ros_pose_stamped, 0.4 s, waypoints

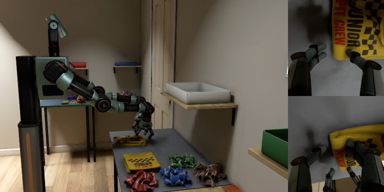R 617 -49 805, -5 24 -97, -98 16 9, 46, tips 0 -32 146, 12 31 147, -12 31 147. L 625 74 805, -5 -23 -97, -100 6 4, 46, tips 0 32 145, 12 -31 147, -12 -31 147. Base. Camera 193 -1682 1413, 25 95 -18, 97 -25 1
right_pose: {position: {x: 0.6169, y: -0.0493, z: 0.8055}, orientation: {x: -0.638, y: 0.760, z: 0.108, w: 0.059}}
right_gripper: {position: 0.0457}
right_thumb: {thumb_x: 0.0000, thumb_y: -0.0318, thumb_z: 0.1456}
right_index: {index_x: 0.0115, index_y: 0.0309, index_z: 0.1468}
right_middle: {middle_x: -0.0115, middle_y: 0.0309, middle_z: 0.1466}
left_pose: {position: {x: 0.6245, y: 0.0743, z: 0.8052}, orientation: {x: 0.682, y: -0.722, z: 0.065, w: 0.098}}
left_gripper: {position: 0.0458}
left_thumb: {thumb_x: 0.0000, thumb_y: 0.0322, thumb_z: 0.1454}
left_index: {index_x: 0.0115, index_y: -0.0306, index_z: 0.1466}
left_middle: {middle_x: -0.0115, middle_y: -0.0309, middle_z: 0.1468}
base: {forward: 0.0000, left: 0.0000, turn_left: 0.000}

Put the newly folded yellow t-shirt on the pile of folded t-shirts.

right_pose: {position: {x: 0.6200, y: -0.0470, z: 0.7869}, orientation: {x: -0.638, y: 0.760, z: 0.109, w: 0.058}}
right_gripper: {position: 0.0460}
right_thumb: {thumb_x: 0.0000, thumb_y: -0.0320, thumb_z: 0.1456}
right_index: {index_x: 0.0115, index_y: 0.0311, index_z: 0.1468}
right_middle: {middle_x: -0.0115, middle_y: 0.0313, middle_z: 0.1466}
left_pose: {position: {x: 0.6269, y: 0.0725, z: 0.7874}, orientation: {x: 0.682, y: -0.722, z: 0.067, w: 0.097}}
left_gripper: {position: 0.0461}
left_thumb: {thumb_x: 0.0000, thumb_y: 0.0324, thumb_z: 0.1454}
left_index: {index_x: 0.0115, index_y: -0.0308, index_z: 0.1466}
left_middle: {middle_x: -0.0115, middle_y: -0.0311, middle_z: 0.1468}
